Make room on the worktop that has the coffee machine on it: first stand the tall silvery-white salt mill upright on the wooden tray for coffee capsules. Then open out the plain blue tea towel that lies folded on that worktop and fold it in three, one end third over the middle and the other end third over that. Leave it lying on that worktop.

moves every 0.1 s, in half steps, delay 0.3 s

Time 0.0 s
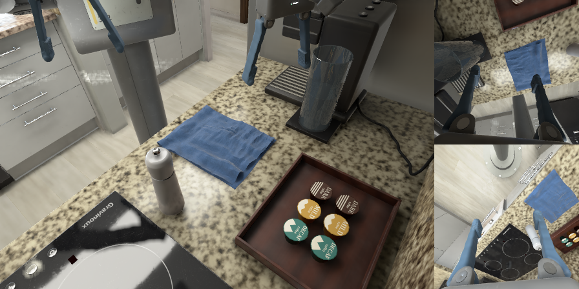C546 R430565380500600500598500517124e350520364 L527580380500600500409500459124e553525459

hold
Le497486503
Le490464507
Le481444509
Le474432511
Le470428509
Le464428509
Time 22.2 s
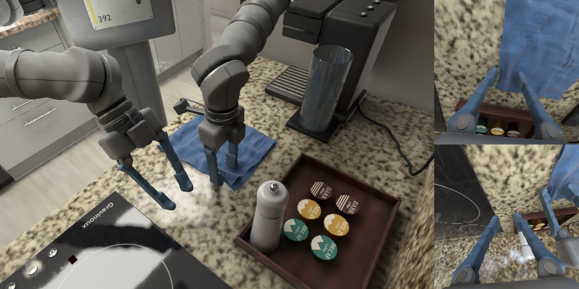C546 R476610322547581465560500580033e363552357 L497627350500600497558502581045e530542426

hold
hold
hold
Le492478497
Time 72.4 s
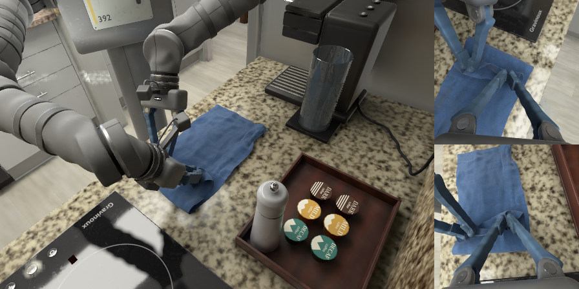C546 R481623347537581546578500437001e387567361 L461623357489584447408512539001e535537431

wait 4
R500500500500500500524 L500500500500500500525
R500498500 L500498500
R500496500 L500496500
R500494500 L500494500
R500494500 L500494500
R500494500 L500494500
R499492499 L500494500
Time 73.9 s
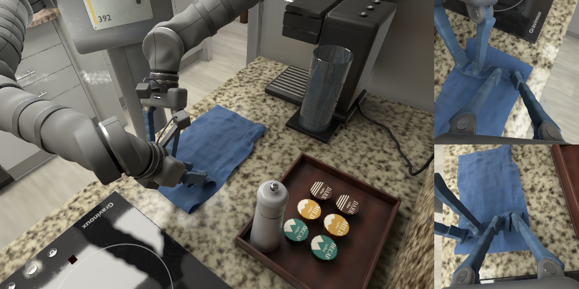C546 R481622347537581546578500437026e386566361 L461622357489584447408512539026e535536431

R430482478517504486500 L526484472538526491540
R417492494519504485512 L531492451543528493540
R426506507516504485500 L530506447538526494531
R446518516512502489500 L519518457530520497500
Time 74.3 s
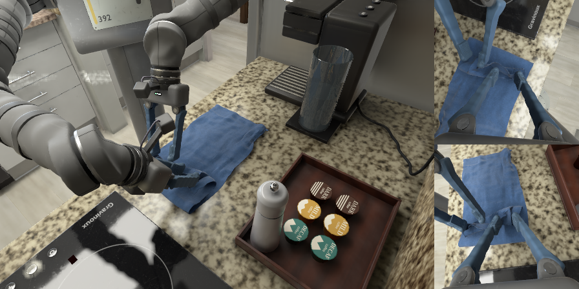C546 R475618342542576550576500435042e379566360 L463619358488591460413509548066e533530431

R474530516507500493500 L509530475517512498500
R491536514 L503538486
R500542506503500500500 L500542494
R501538501 L499538496
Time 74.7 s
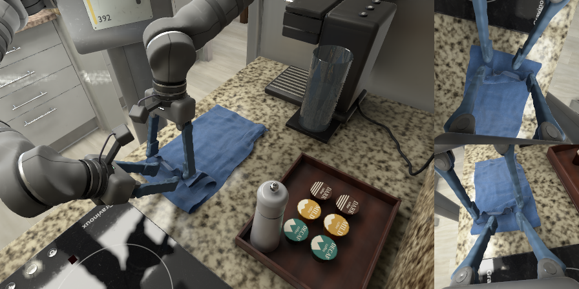C546 R464619343549568555575499434046e366572360 L468620350487597482421501561100e526535424

R500528500 L503526503
L507514507
L517506517
L525504526
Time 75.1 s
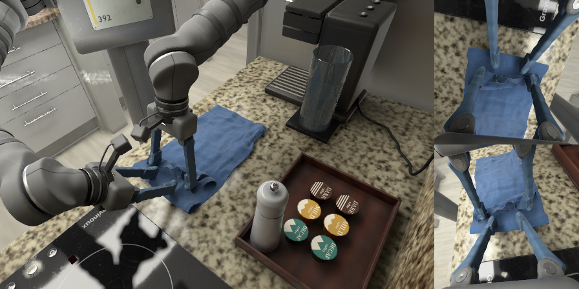C546 R464625344549567556575500434046e367575360 L468625348487598484421500562100e525538423

L536504541
L547504552
L554504559e555484549
L555502564
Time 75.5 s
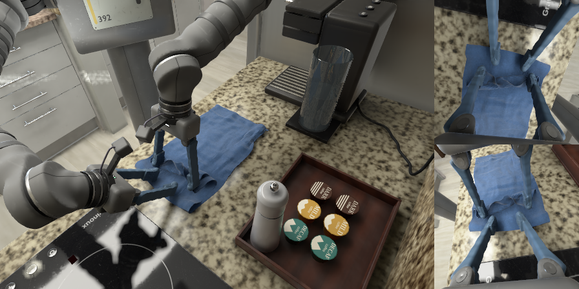C546 R464625344549567556575500434046e367575360 L470627351487598484421500562100e529539426

L556502565
L555502564
L550502555
L540502545
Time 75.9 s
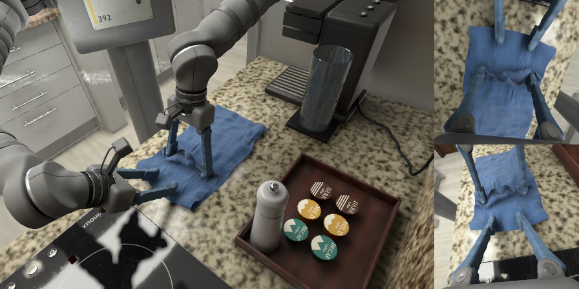C546 R464625344549567556575500434046e367575360 L477627359487598483421500562100e536537432

L526502530
hold
hold
hold
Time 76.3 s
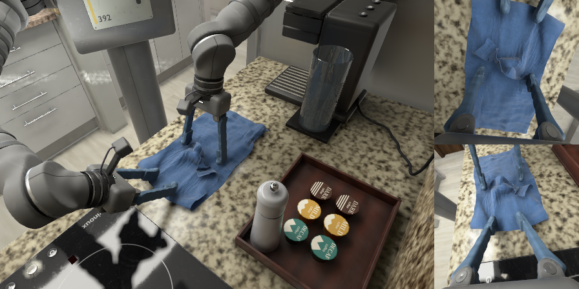C546 R464625344549567556575500434046e367575360 L486627370487598483421500562100e545536442

hold
hold
R504492504 L503484503501500499500
R514472512499498501500 L505466509503500497497
R532446525499496501500 L508444520506500494500
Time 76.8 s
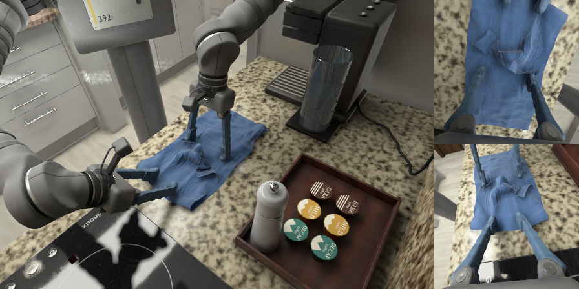C546 R464625344549567556575500434046e367575360 L487627371487598484421500562100e545536443

R549428539499494501500 L509436533509500495488
R569440555499494501500 L514446544510500493500
R585460569499492501497 L518466557512502492487
R598482577499492501500 L521486566512502492500
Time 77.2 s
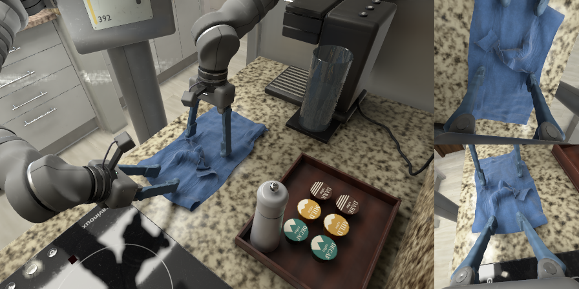C546 R465622346548567556576500435046e368573360 L488623372488598485421500562100e546533444

R601492580500492500500 L522494567512502492491
R603498582499494499500 L522498567512500492500
R603498582499494499500 L522498567512500492491
R603498582497494500500 L524498569512500492500e508476528
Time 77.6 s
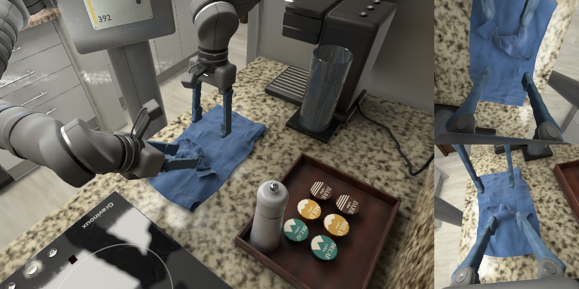C546 R478614356545568557578500438046e376570360 L490616380493599490422500562078e547527448

R603498582499494501500 L522498567512500492490
R603500579499494501500 L522498567512500492500
R601500580499494501500 L522500567512500492492
R598506577497494500500 L522504564512502492500
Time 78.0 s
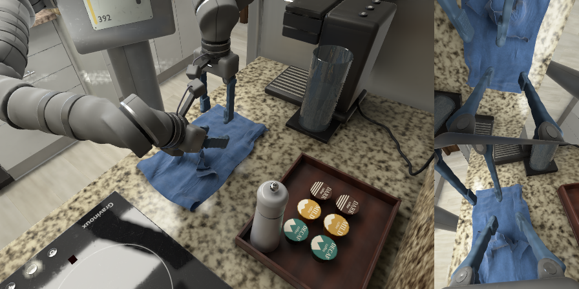C546 R495614369543569559581500441043e390571363 L494616392497600496422500562060e549524453

R590512572 L520512558510502493500
R564524550499496499500 L515524541507500493500
R536534529 L508534523504500496500
R514530509 L501530510
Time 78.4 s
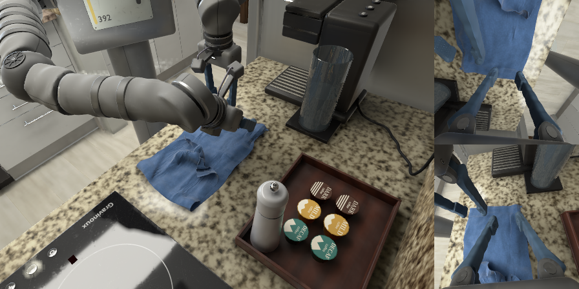C546 R512614382540569560583501444043e406570370 L498615403502600502422500563042e550521458

R504518502
hold
hold
hold
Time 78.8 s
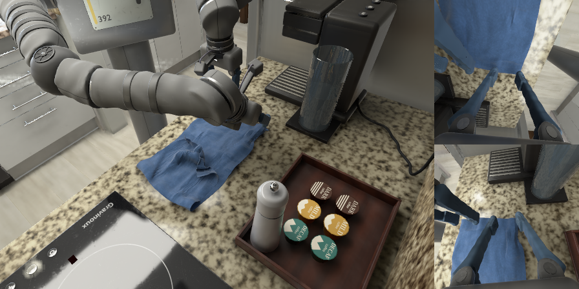C546 R520618389539570560584500446043e415571375 L500620408505600505422500563042e551522458

hold
R488490487500502500500
R474480470501504499507 L500498497
R449470444501506499500 L490490484499498501500
R428470427504506499523 L480480464497498503497
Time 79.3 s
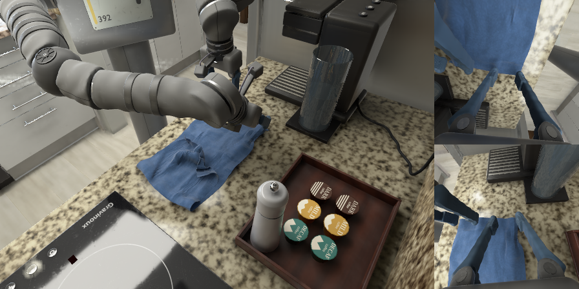C546 R520619389539570560584500446043e415571375 L500621408505600505422500563042e551522458

R409478418504506499500 L465472434494496506500
R399488417504506499526e403510457 L453470410491496505493
R393494417504506499500 L449478388490494507500
R392500418504508499517 L446486377490494507496
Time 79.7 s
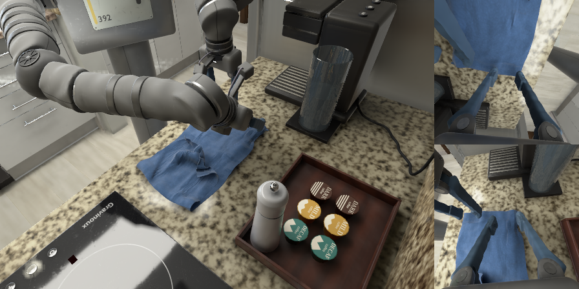C546 R514615382541569559582499443057e408570370 L499619406504600505422500562042e551522457

R390500417504508499500 L449494371490494507500
R390502417503508497517 L448498370490494507496
R389502418503506497500 L450500369488494508500
R394504421503506497508 L451500367488494508495
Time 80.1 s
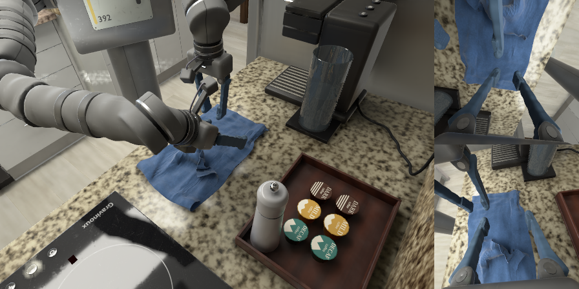C546 R495614366545567559580500439099e387572363 L490615387500600500420500560031e541522443

R408516430 L451500367488494508500
R425534442503504500500 L451500370487494507500
R450550459503502500500 L456512384489496505500
R470560474 L464526404490496504500
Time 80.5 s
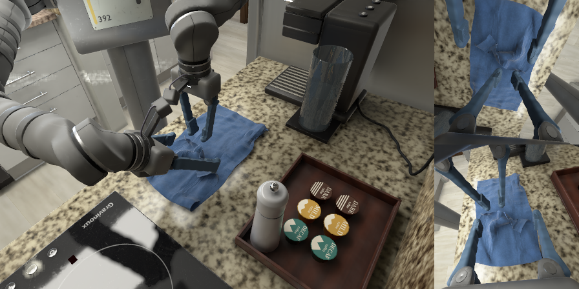C546 R479614354548565558577499437123e376572360 L482615368496600496418500557022e534525434

R486556486 L477546439e461538465
R494548494 L490558466496498501497
R499530499 L497558489
R500516500 L504550499
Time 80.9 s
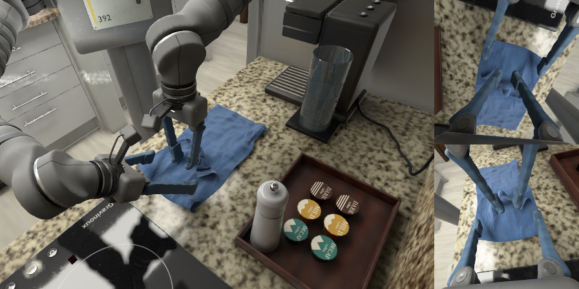C546 R468622346550564558576500435123e371575360 L474617347493599490416499555022e521534422

L518532505497500500500
L534518512
L548506515
L556502518
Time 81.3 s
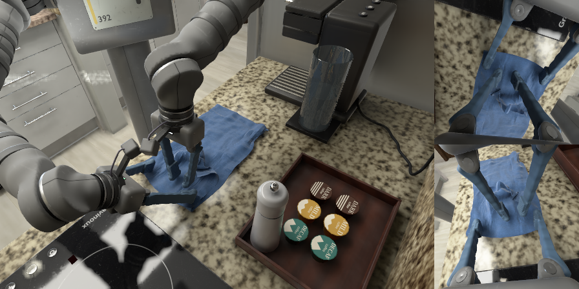C546 R468626345550564559576500435123e372576361 L474626344492599489416500554020e521538420

L558502520
L559502521
L556502524
L556502527e539492532
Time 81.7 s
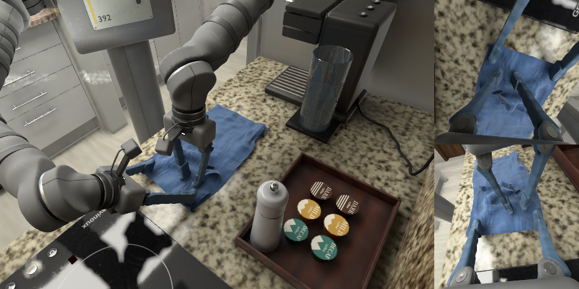C546 R468626345550564559576500435123e372576361 L481627347492599488416500554019e527539424

L553502530
L553502532
L550502535
L549502537
